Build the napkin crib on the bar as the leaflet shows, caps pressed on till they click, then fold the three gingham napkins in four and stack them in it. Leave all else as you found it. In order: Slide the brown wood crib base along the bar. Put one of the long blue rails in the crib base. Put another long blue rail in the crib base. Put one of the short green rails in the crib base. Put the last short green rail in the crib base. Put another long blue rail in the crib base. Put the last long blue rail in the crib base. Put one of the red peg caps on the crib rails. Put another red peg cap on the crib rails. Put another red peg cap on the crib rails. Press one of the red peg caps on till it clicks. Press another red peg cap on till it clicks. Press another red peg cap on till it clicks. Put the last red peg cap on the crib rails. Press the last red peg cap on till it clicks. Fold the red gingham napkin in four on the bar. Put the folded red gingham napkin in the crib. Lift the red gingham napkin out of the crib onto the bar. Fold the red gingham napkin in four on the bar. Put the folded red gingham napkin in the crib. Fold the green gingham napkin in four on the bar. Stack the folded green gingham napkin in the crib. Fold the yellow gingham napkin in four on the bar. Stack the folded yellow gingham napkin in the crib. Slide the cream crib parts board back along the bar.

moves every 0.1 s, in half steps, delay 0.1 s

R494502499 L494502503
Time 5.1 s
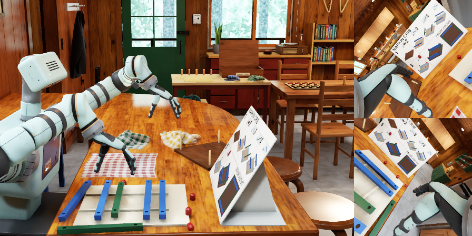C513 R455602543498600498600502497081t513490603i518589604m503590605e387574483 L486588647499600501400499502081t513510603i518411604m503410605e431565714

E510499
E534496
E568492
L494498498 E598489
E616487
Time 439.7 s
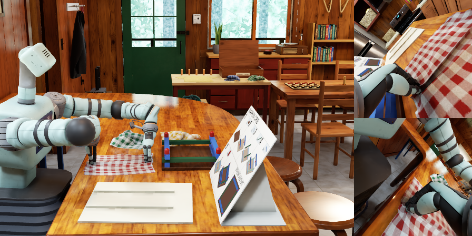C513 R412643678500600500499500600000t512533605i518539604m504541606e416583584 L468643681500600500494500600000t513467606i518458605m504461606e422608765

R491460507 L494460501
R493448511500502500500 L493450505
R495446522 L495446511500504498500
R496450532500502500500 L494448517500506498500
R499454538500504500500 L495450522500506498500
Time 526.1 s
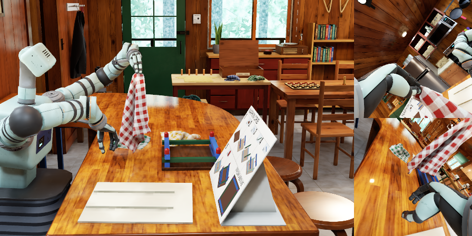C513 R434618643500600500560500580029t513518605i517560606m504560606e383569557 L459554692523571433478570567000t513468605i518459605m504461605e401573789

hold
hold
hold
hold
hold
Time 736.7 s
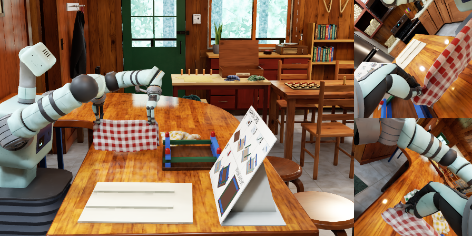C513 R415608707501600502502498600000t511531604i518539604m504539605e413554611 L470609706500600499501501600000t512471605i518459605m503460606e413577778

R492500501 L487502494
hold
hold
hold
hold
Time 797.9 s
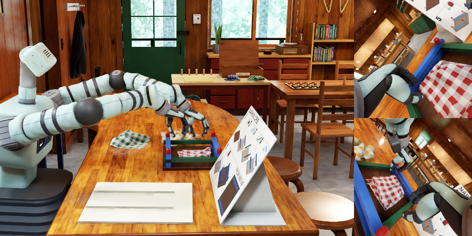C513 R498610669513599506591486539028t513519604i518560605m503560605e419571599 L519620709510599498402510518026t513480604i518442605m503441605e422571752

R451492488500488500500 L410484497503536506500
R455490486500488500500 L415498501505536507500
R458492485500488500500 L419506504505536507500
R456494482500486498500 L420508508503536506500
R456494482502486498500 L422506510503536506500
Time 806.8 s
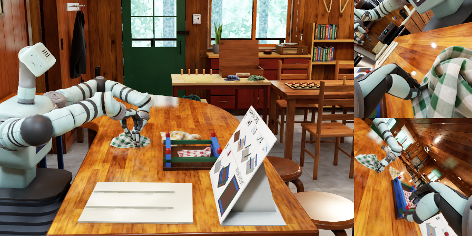C513 R457603650521594527557466575028t513519604i518560605m503560605e390575558 L452642734500600500517500599000t512472606i518460605m503460606e394586798

L496506499t503471487i497516492m501510495
Lt504468484i498518490m501511494
hold
hold
Lt504469485
Lm501510494
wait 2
L496506501t504469485
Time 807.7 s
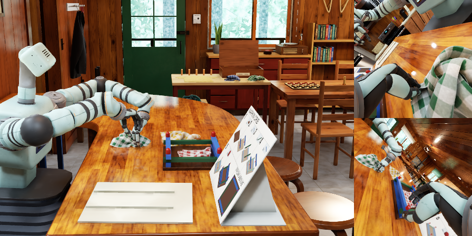C513 R457603650521594527557466575028t513519604i518560605m503560605e390575558 L453643734500600499517501599000t512470605i518461604m503462605e394586798

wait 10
L496488499
L496470498
L497450494498498500500
L495436489496498499500
L496430483490496501500
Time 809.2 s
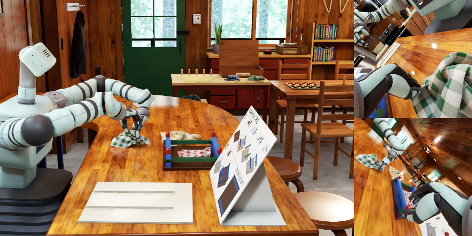C513 R457603651520594527557466575028t513519604i518560605m503560605e390575558 L453636733500600499516501599000t512469605i518461604m503462605e394584798

L499432480486494502500
L501434478484494502500e546514472
Re536520519 L501436476484494502500e550532472
L499436476484494502500e554546471
Re532512518 L499436478482494502500e554546469
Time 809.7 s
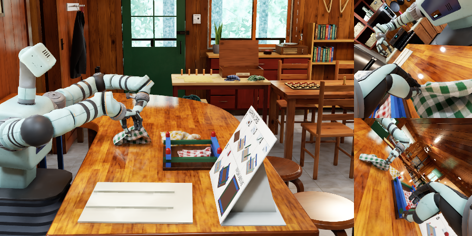C513 R457603650521594527557466575028t513519604i518560605m503560605e390576558 L453617727499599487512513598000t512470605i518461604m503462605e394582798

L501438476482494502500e559546463
L499436474480496501500e560540459
L500440472478496501500e562538455
L502438470478496501500e560530453
L502438470480496501500e559524451
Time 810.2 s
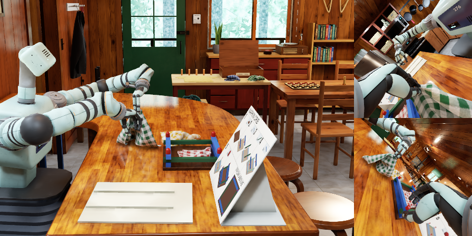C513 R457603650521594527557466575028t513519604i518560605m503560605e390575558 L454599719498595470507530595000t512470605i518461604m503462605e399590796

L502436470480496499500e555516450
L500438470478494499500e555522448
L498438469478494501500e560528443
L500440472480496501500e563528435
L502438470480496499500e561524431
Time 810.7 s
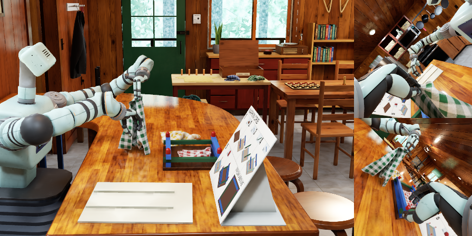C513 R457603650521594527557466575028t513519604i518560605m503560605e390575558 L456582710498588453503547588000t512470605i518461604m503462605e406593790

L502438466480496499500e560522425
L500442466480496499500e553510430
L498440466480498499500
L498440468482498500500
L498448469484496500500
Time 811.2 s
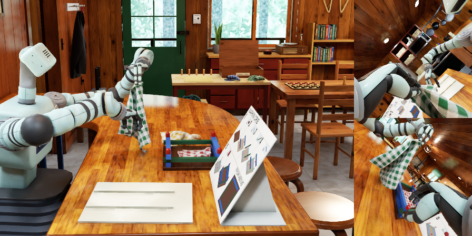C513 R457603650521594527557466575028t513519604i518560605m503560605e390575558 L457565701499579438500562579000t512470605i518461604m503462605e415595779

L499456476486496500500
L496468483488498498500
L495478489492498499500
L497490496
hold
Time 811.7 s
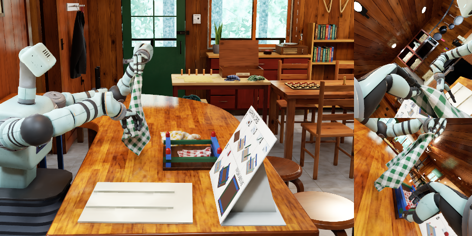C513 R457603650521594527557466575028t513519604i518560605m503560605e390575558 L458554694500572430499570572000t512470605i518461604m503462605e418592774

hold
L494498503498500500500
hold
L496498501
hold
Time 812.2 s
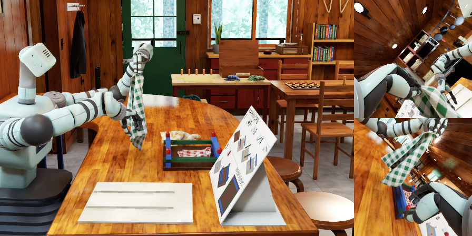C513 R457603650521594527557466575028t513519604i518560605m503560605e390575558 L458554694500571430499570571000t512470605i518461604m503462605e418592774

hold
hold
hold
hold
hold
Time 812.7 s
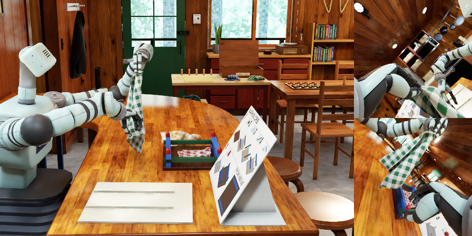C513 R457603650521594527557466575028t513519604i518560605m503560605e390575558 L458554694500571430499570571000t512470605i518461604m503462605e418592774

hold
hold
hold
hold
hold
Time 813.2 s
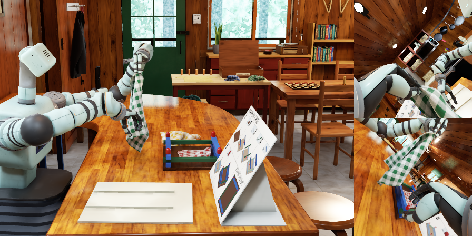C513 R457603650521594527557466575028t513519604i518560605m503560605e390575558 L458554694500571430499570571000t512470605i518461604m503462605e418592774

hold
hold
hold
hold
hold
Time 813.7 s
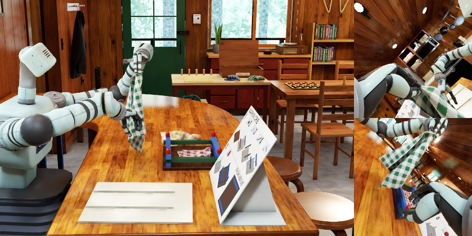C513 R457603650521594527557466575028t513519604i518560605m503560605e390575558 L458554694500571430499570571000t512470605i518461604m503462605e418592774

hold
hold
hold
hold
hold
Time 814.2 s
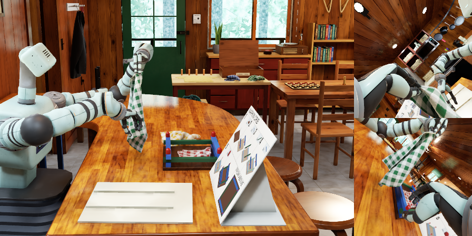C513 R457603650521594527557466575028t513519604i518560605m503560605e390575558 L458554694500571430499570571000t512470605i518461604m503462605e418592774

hold
hold
hold
hold
hold
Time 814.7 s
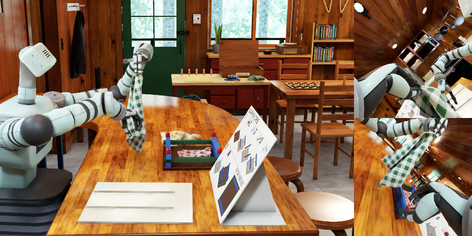C513 R457603650521594527557466575028t513519604i518560605m503560605e390575558 L458554694500571430499570571000t512470605i518461604m503462605e418592774

hold
hold
hold
hold
hold
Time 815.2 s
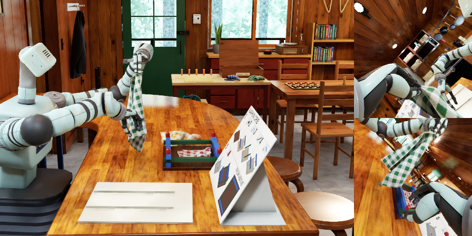C513 R457603650521594527557466575028t513519604i518560605m503560605e390575558 L458554694500571430499570571000t512470605i518461604m503462605e418592774

hold
hold
hold
hold
hold
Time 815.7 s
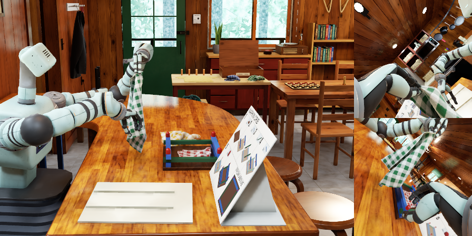C513 R457603650521594527557466575028t513519604i518560605m503560605e390575558 L458554694500571430499570571000t512470605i518461604m503462605e418592774

hold
hold
hold
hold
hold
hold
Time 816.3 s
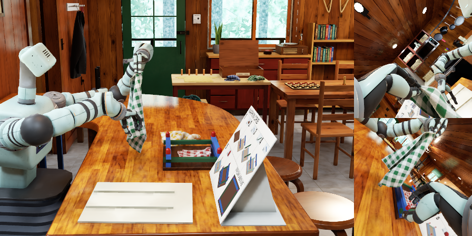C513 R457603650521594527557466575028t513519604i518560605m503560605e390575558 L458554694500571430499570571000t512470605i518461604m503462605e418592774

hold
hold
hold
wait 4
R491500505501496496500t500495500i500506500m500506500
R487500506501492490500t500491500i500509500m500509500
